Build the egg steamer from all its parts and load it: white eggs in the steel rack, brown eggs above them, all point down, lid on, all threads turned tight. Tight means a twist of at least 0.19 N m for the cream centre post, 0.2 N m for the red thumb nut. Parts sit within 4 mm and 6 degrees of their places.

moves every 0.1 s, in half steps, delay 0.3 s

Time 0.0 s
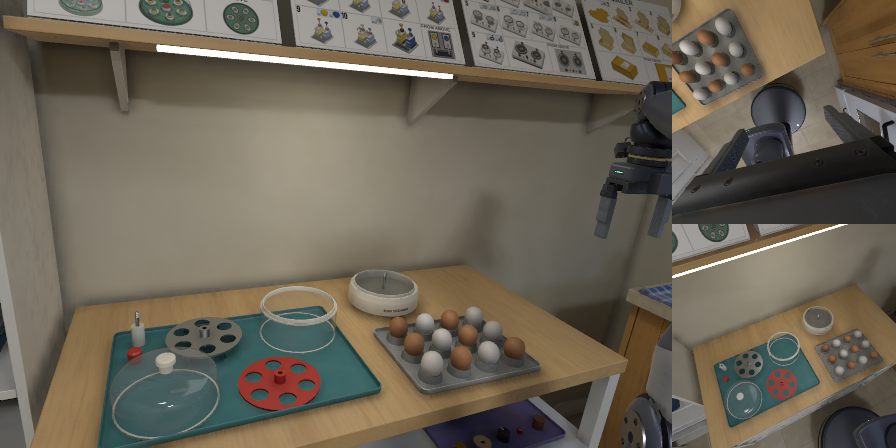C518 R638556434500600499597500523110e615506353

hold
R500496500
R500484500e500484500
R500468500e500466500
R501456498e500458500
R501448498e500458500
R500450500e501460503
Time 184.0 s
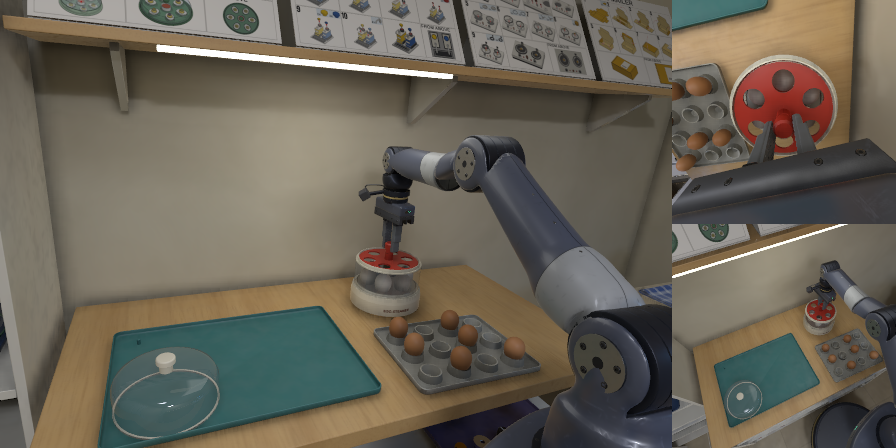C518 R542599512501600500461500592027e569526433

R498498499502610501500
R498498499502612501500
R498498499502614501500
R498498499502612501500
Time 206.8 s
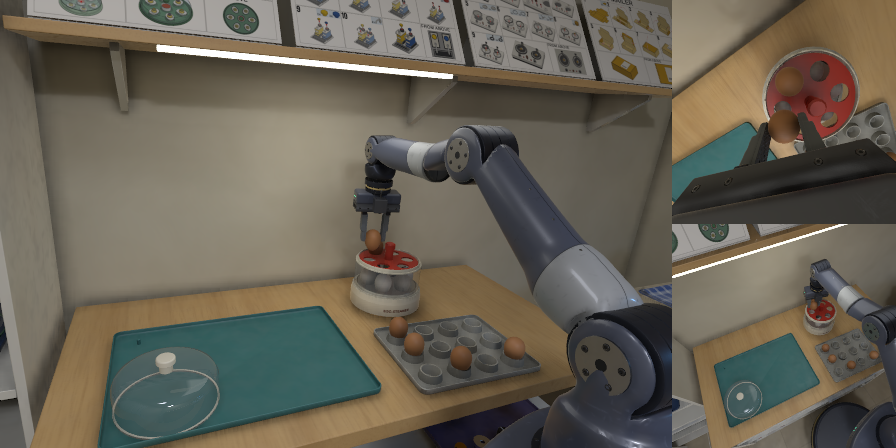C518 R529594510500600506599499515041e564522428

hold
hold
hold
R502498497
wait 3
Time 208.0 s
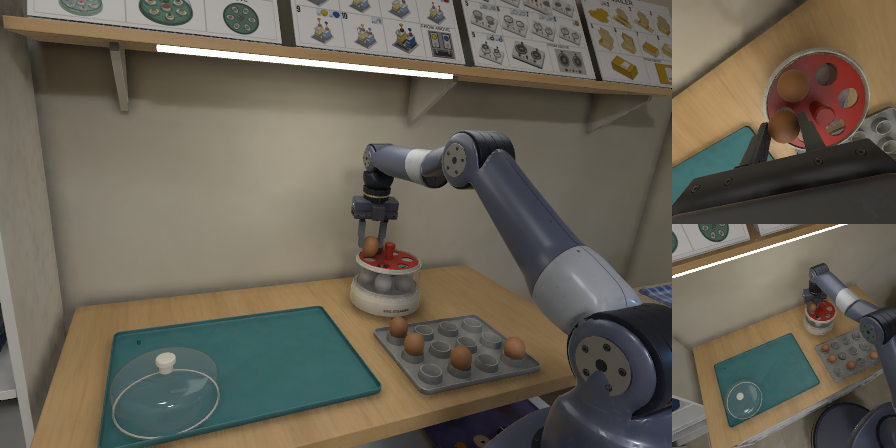C518 R529598510499600507599500515041e563525429

R501510498
R501504498
hold
hold
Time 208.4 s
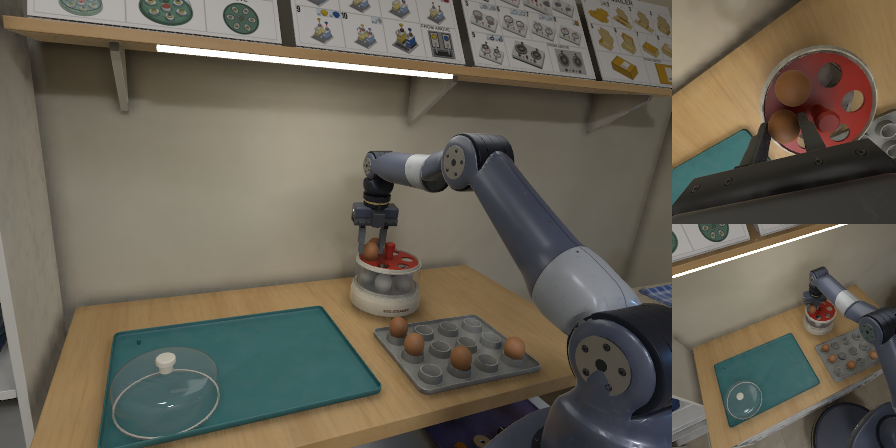C518 R529602510499600507599500515041e563526430

hold
R503500499500500500510
R503500499500500500508
hold
hold
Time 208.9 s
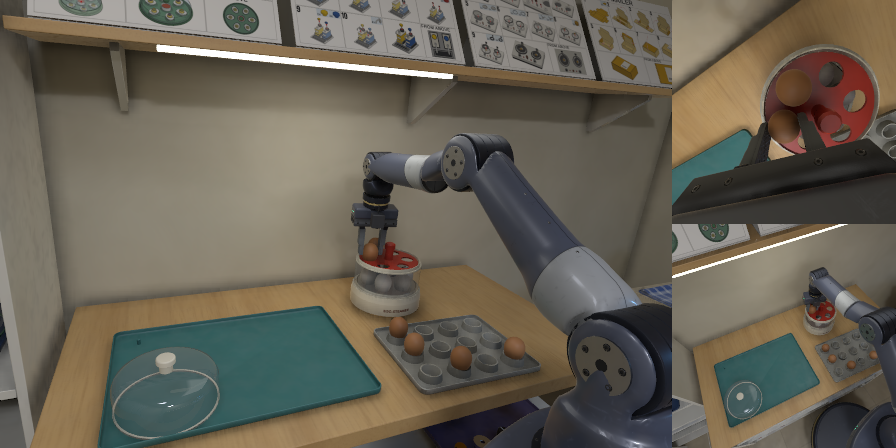C518 R529602510499600507599500515041e563526430

R504480493
R506448485502498501500
R514434464504494500500
R522450434504490500500
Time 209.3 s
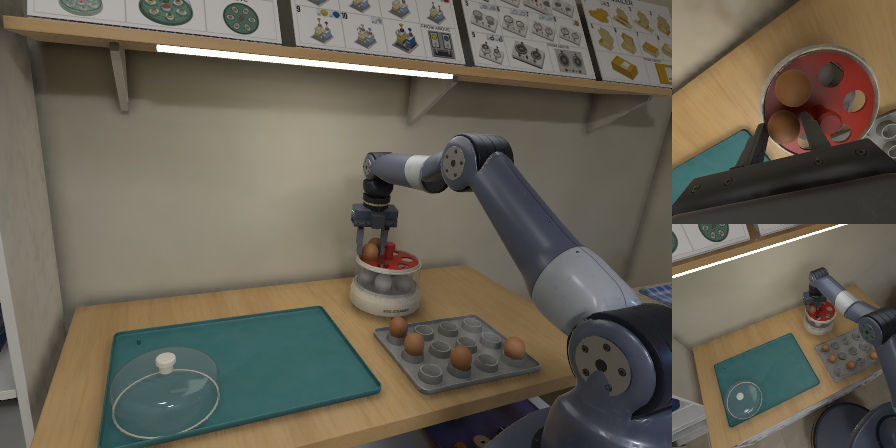C518 R529602510499600507599500515048e563526430

R529480415506488501506
R530508409508486502500
R530528409508486502500
R531536411506486501500
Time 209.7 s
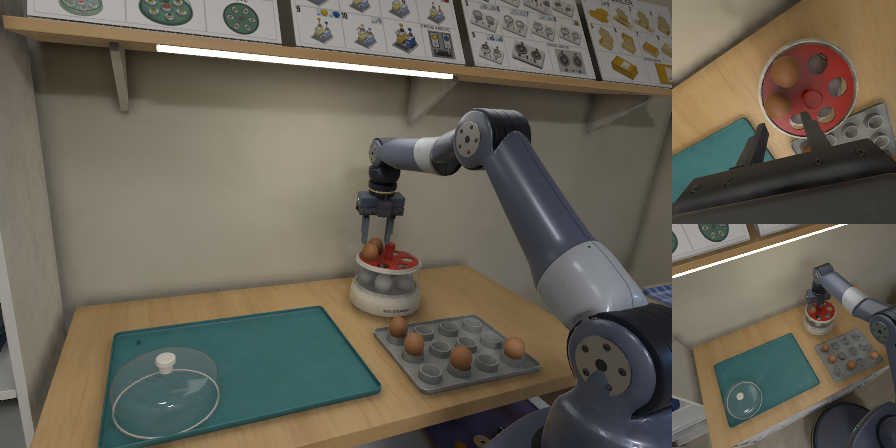C518 R532592503498600509598500519049e566512422

R533544411506486501500
R530550416505488503500
R523556428503490502500
R522564439503492502500
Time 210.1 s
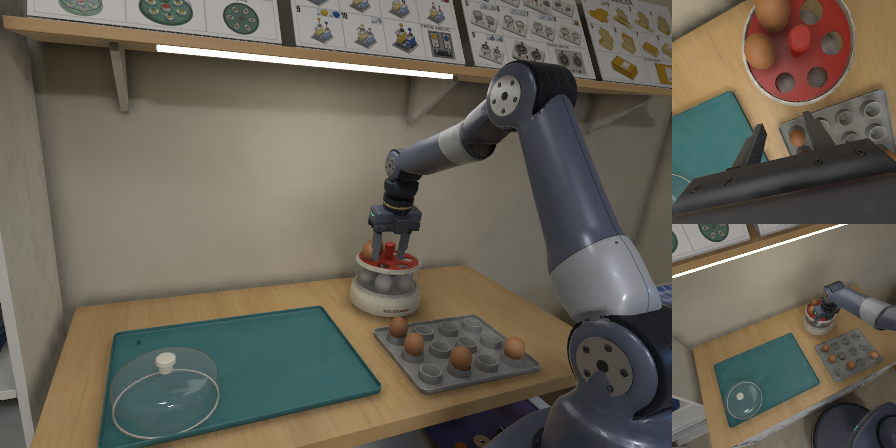C518 R538596484496599515595500530055e572497407

R516564456502494501500
R511564474502496501500
R505552487
R503524495
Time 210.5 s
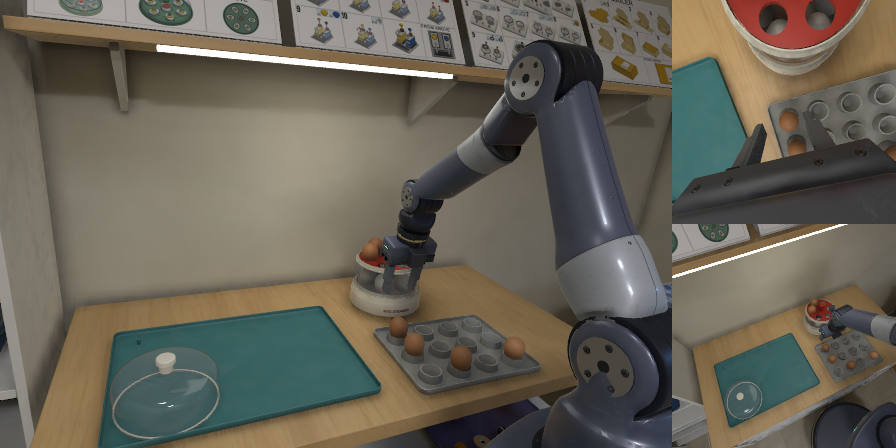C518 R544609468492598519593500537055e574492401

hold
R501498498
hold
R501510498
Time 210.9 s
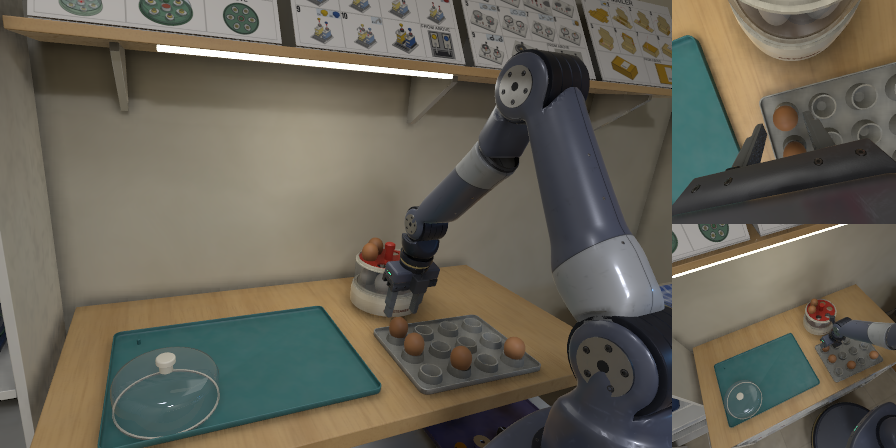C518 R545619464492598519592500539055e573495405

R501530498
R501542498
R501542498
R502532497500498500500
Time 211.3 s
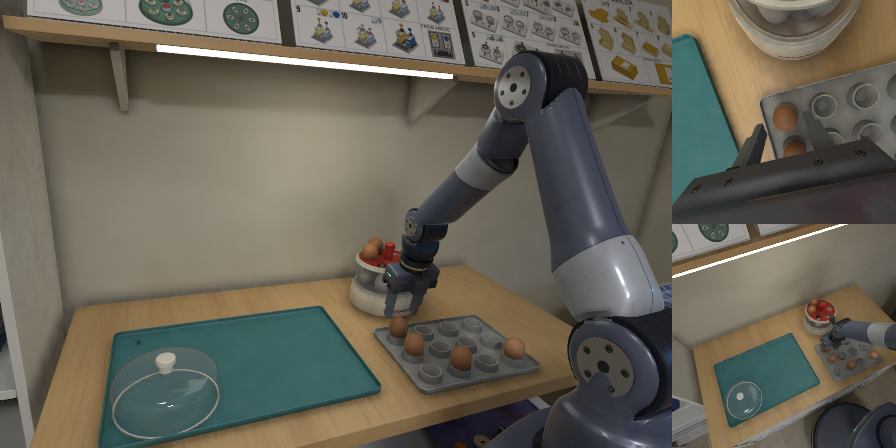C518 R545621464492598519592500539055e572495405

hold
hold
hold
R500498500500500500482
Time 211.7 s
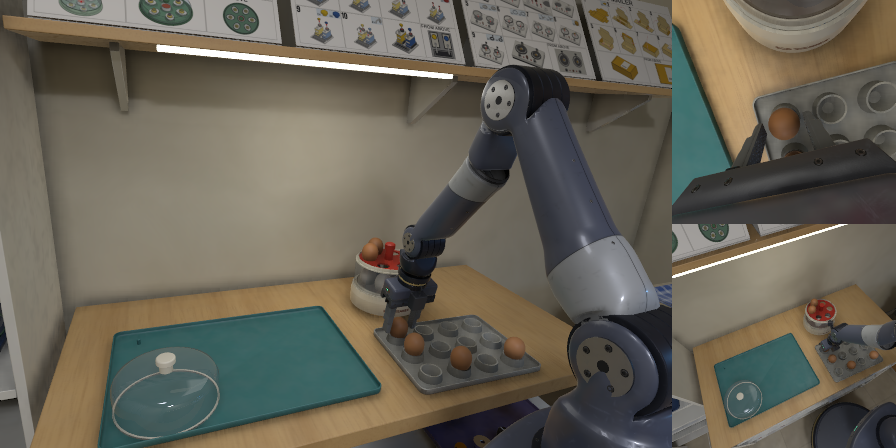C518 R545629463492598519592500540055e570500410

hold
hold
hold
hold
hold
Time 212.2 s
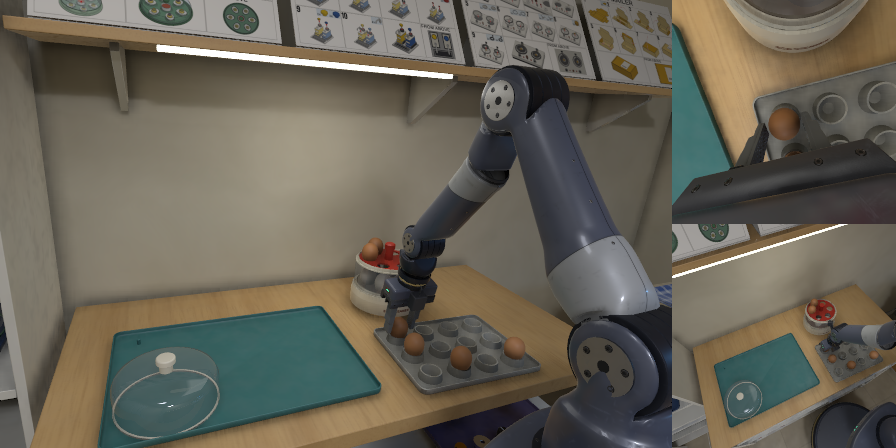C518 R545629463492598519592500540044e570500410

R503500499500500500494
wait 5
R501464503
R501426510500498500500
R502404524500492500500
R504406541500488500500
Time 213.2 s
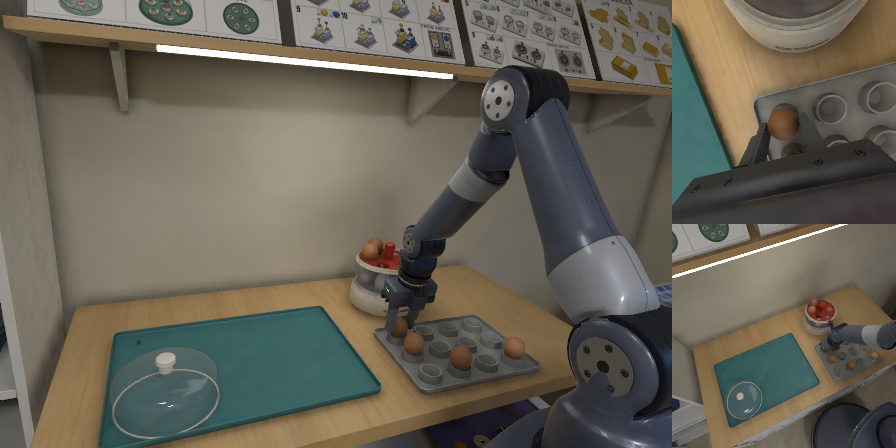C518 R545629464492598519592500540042e570500410

R504414560500484500500
R505422572500478500500
R504432581500476500500
R504442588501474498500
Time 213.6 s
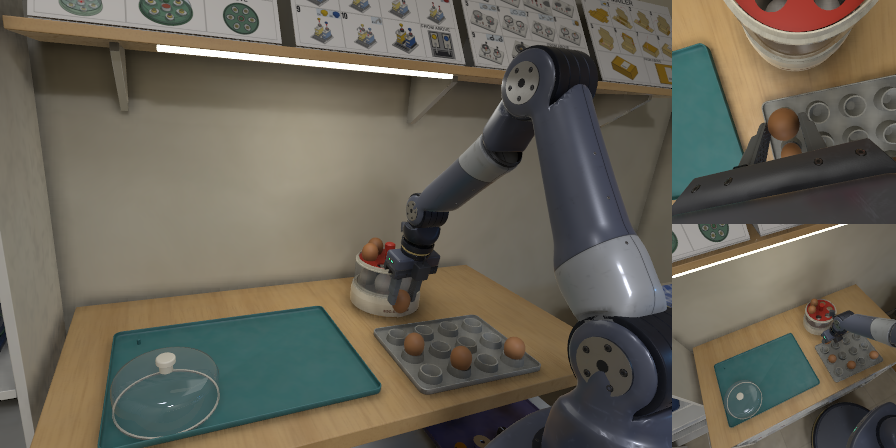C518 R545611469491598519590500544042e575493403

R504446593500474500500
R505448591502474501500
R505448591502474501500
R504450593502472501500
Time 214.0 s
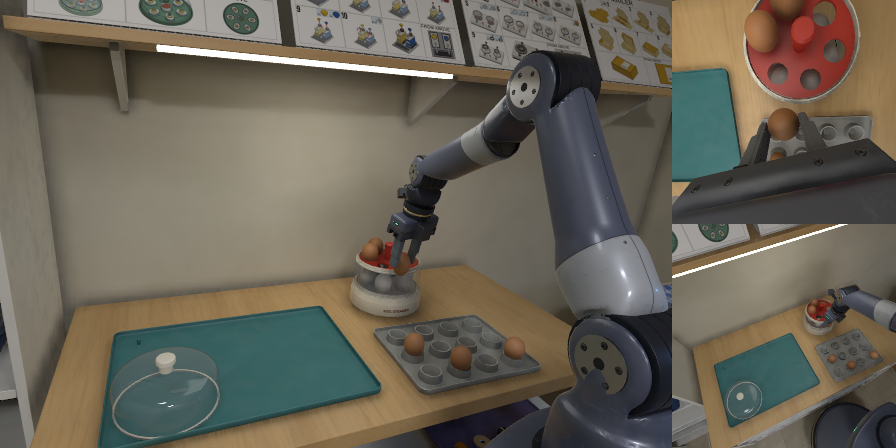C518 R546596487488598516580500560042e577496407

R504464593502472501500
R505480591503474499500
R502512575501480498500
R502544557500484500500
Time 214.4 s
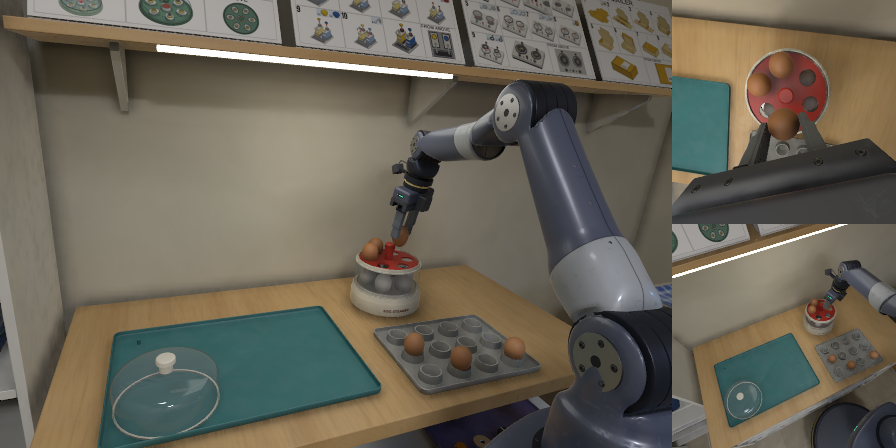C518 R546585507484598513567500575042e578506420

R502560533502490501500
R502560513
R500538500
hold
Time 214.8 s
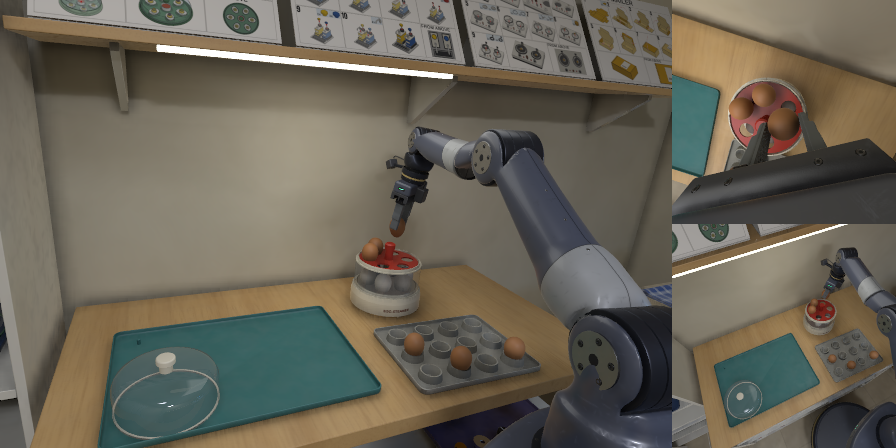C518 R547588523483598510553501585042e577526435

hold
R499498497
hold
hold
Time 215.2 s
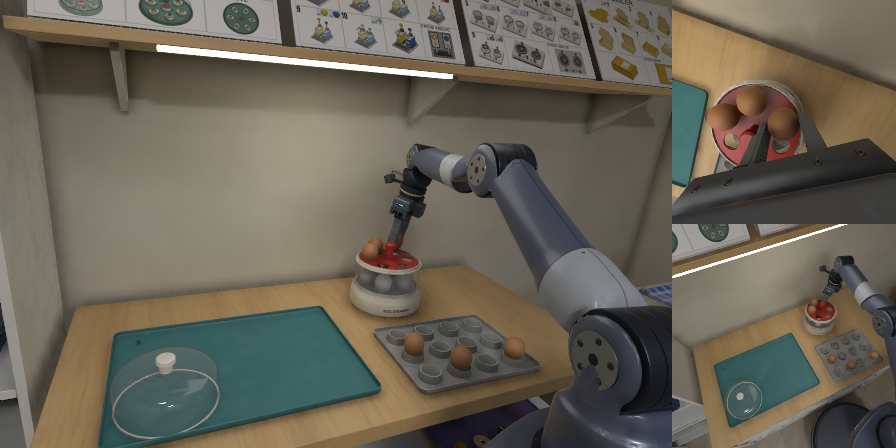C518 R547597525482598511552500585042e577529437

R499498497
hold
hold
hold
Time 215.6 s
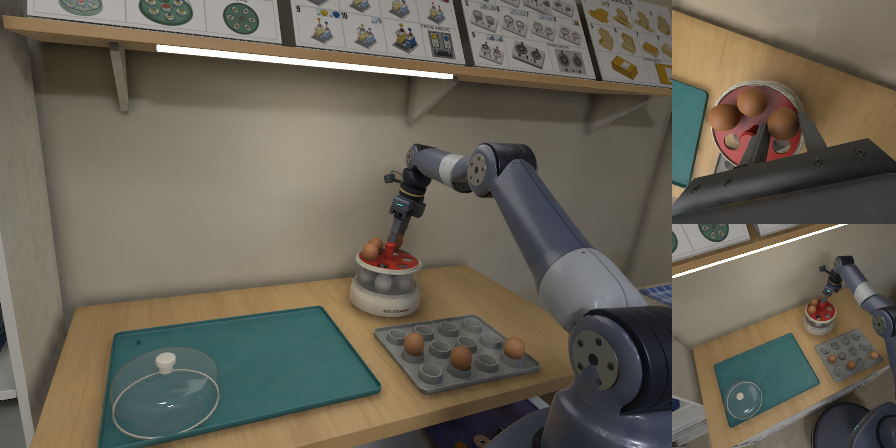C518 R547597525482598511552500585042e577529436

R499504495
R498510492
R497516494
R499518497
R501516498
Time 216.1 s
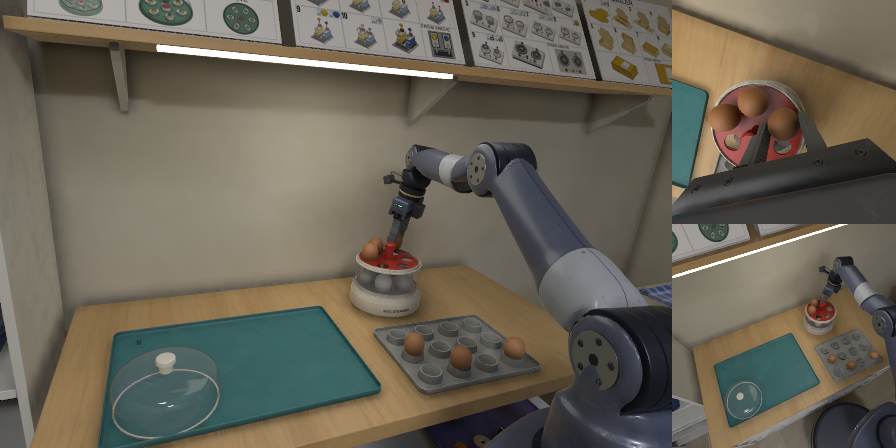C518 R546598525482598511552500585042e577529436

R501508498
R501502498
hold
hold
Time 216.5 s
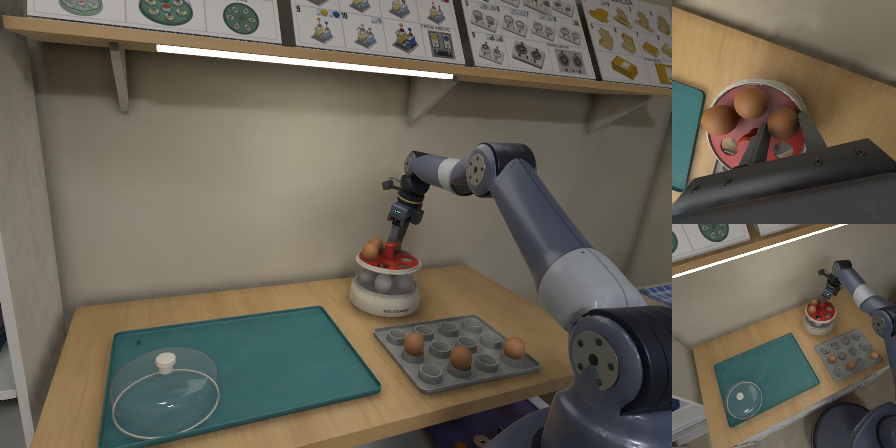C518 R546601524483598511552500585042e576529436

R501500498500500500510
R501500498500500500506
hold
hold
R499480497
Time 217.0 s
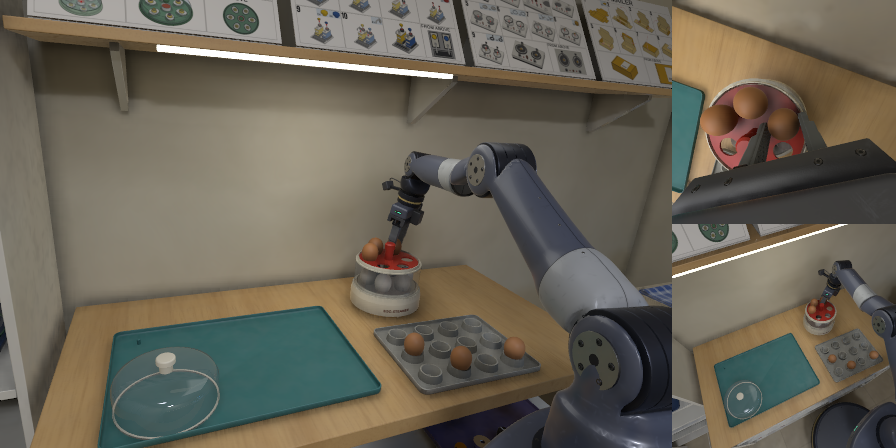C518 R546602524483598511552500585047e576529436

R499446497
R502426485500504500500
R504430461500508500500
R506462434499514497507
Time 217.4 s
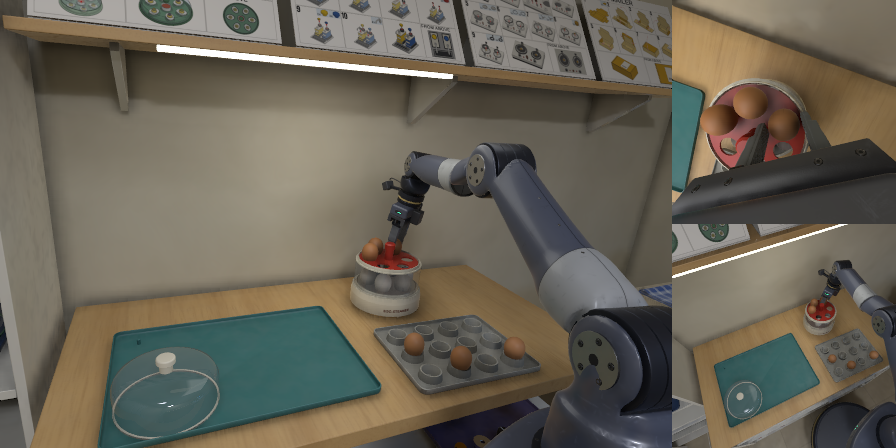C518 R546600524483598510552500585048e576529436

R506504413498520496500
R506534402496522495500
R506542397496522495500
R507542396496524495500
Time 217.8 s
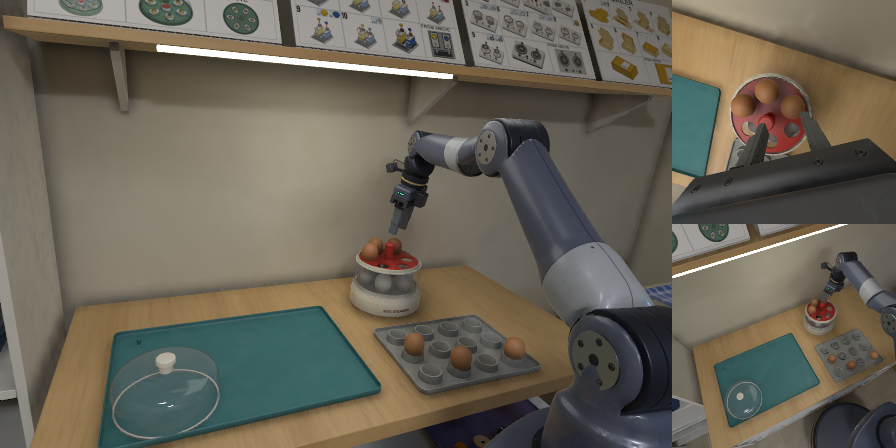C518 R547588517484598512557500582050e577516428

R507540396495524497500
R508542398495522497500
R508542398495522497500
R508542398495524497500
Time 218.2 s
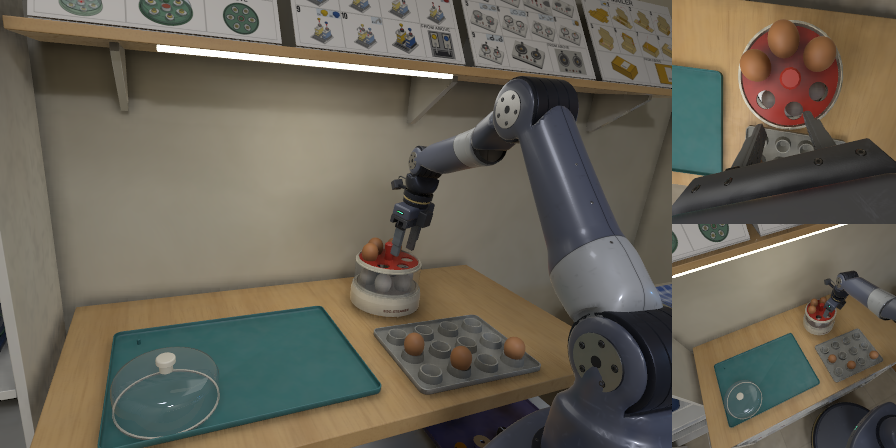C518 R548596495489599512571499571055e577501415

R507542396495524497500
R506542397495522497500
R508542398495522497500
R506542413494520499500
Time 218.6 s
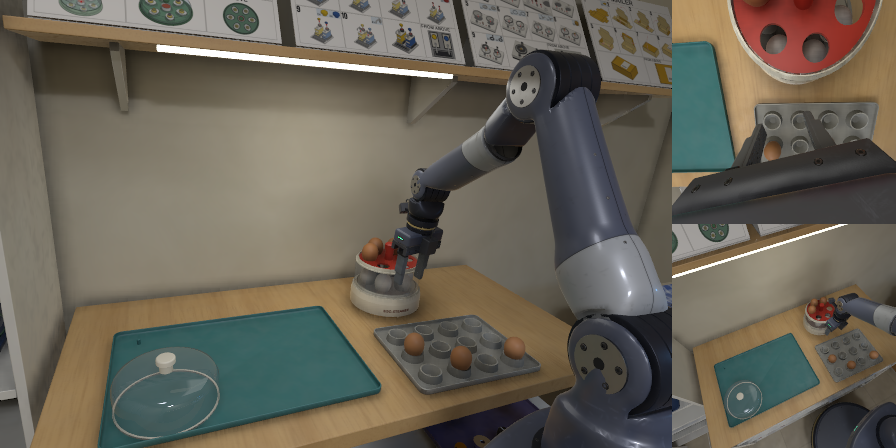C518 R550605473493599510582500557055e577494405

R505542436496516500500
R503534463
R501518482498504499500
hold
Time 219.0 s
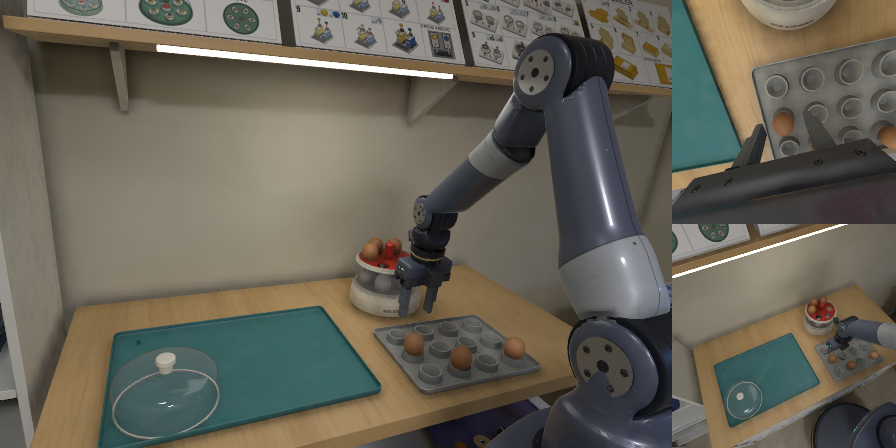C518 R551615452497600508590500543055e576491398

hold
R503498499
hold
R502510501
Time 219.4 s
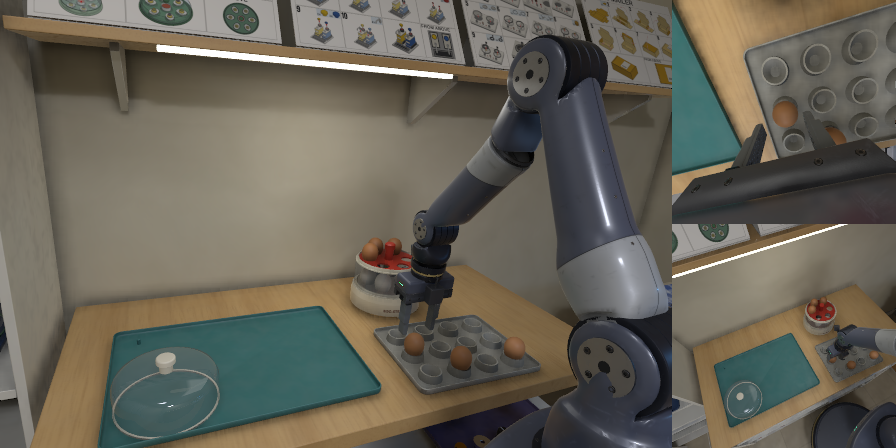C518 R551619447498600507592500539055e574491399

R501532503
R501544503
R500544500
R501530498
R501516498
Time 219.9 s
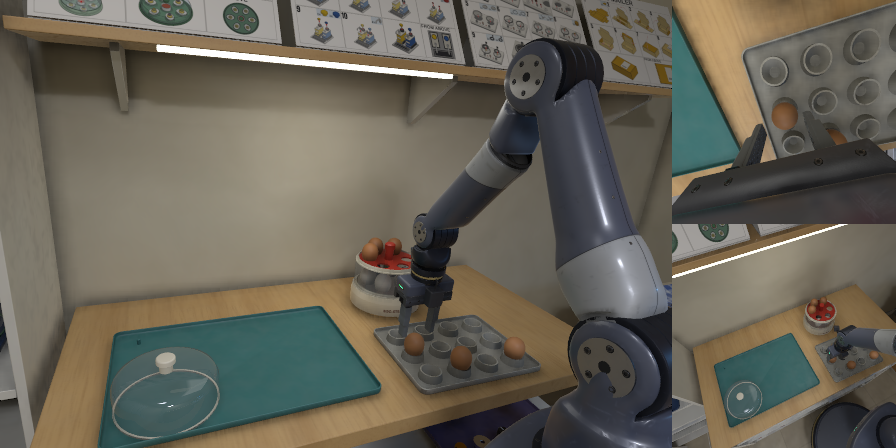C518 R551622447498600507592500539055e574493401

hold
hold
R503498499500500500482
hold
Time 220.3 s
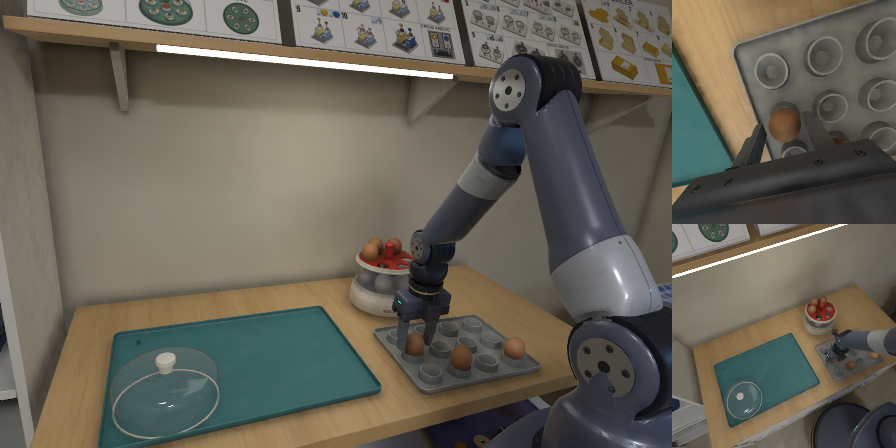C518 R551629447498600506592500539055e571497406

hold
R500498500
hold
R500498500500500500494
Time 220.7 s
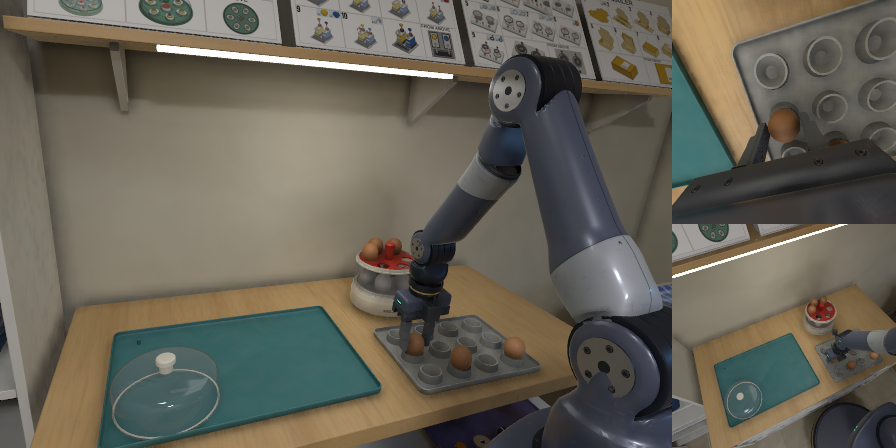C518 R551629447498600506592500539043e571497406

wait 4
R502500501
hold
R502498501
hold
hold
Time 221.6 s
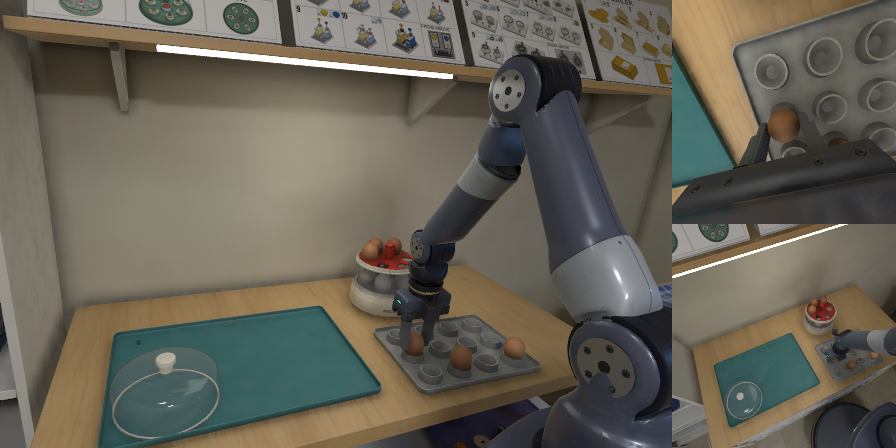C518 R551629447498600506592500539042e571497406

R502464508
R503428518
R504414537
R505416559500502500500
R507430576
R507440587500502500500
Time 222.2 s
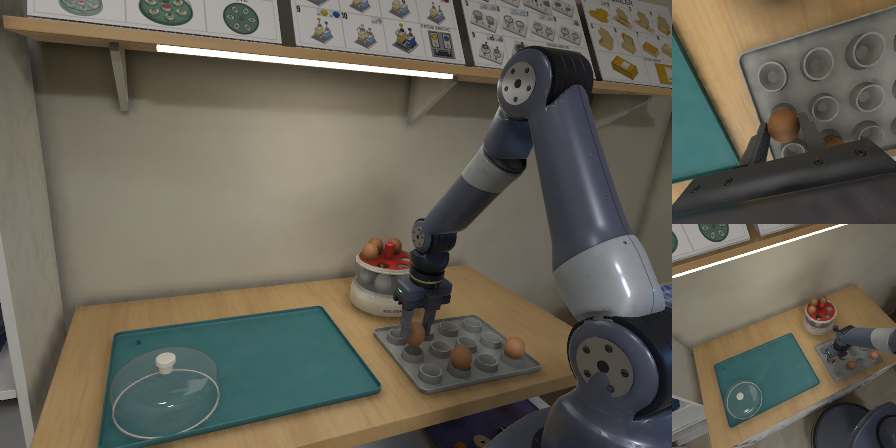C518 R552622450498600506592500539042e574493402

R506450594500504500500
R505456595
R507460596502504501500
R507460599
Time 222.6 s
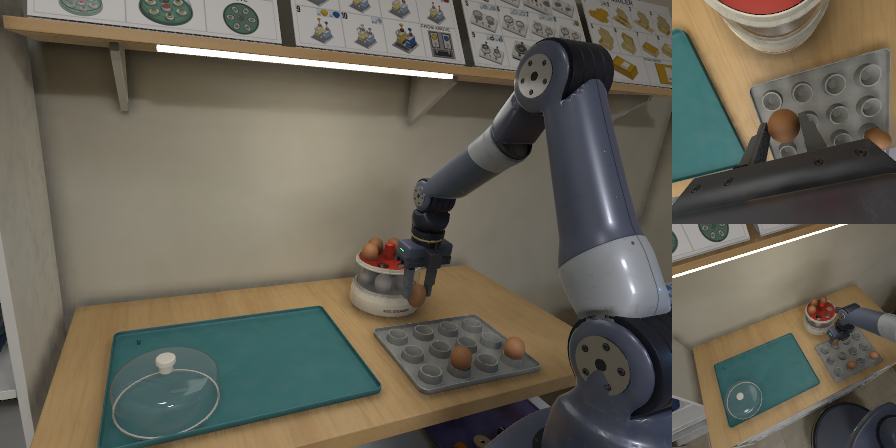C518 R553606466498600506593500538042e578492402

R508460597500504500500
R507462599
R507474596503504499500
R507486592
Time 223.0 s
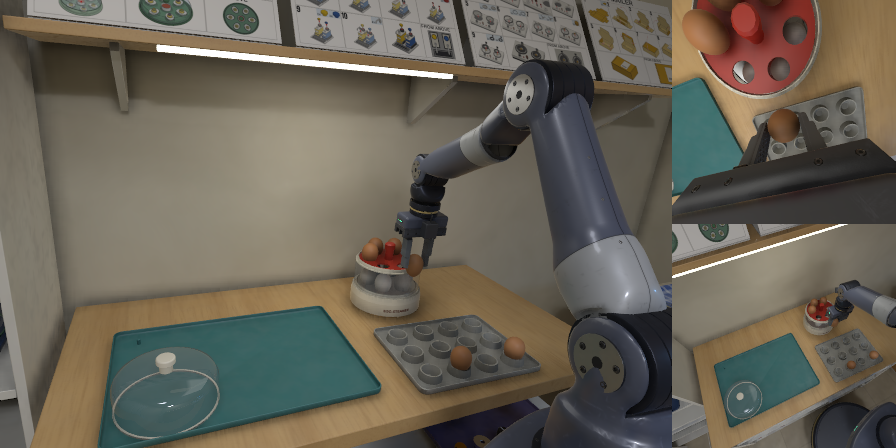C518 R554597487497600506594500535042e578498411

R506512573502502501500
R503532546
R501526522
hold
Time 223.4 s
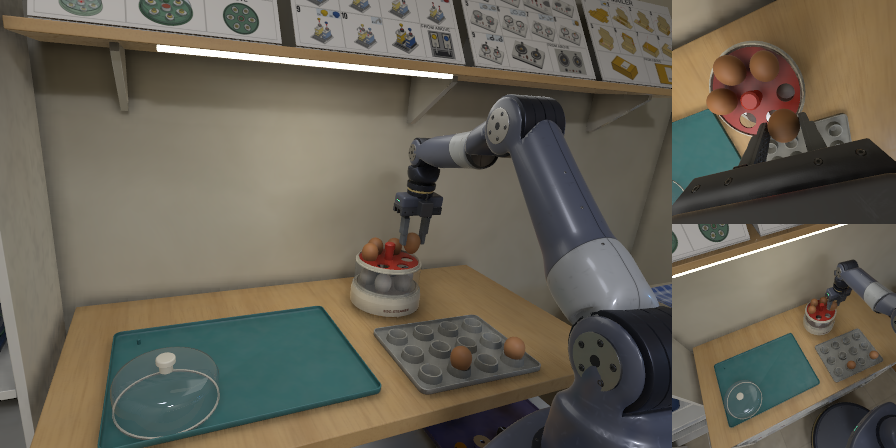C518 R555592508498600506594500533042e577511425

hold
hold
hold
hold
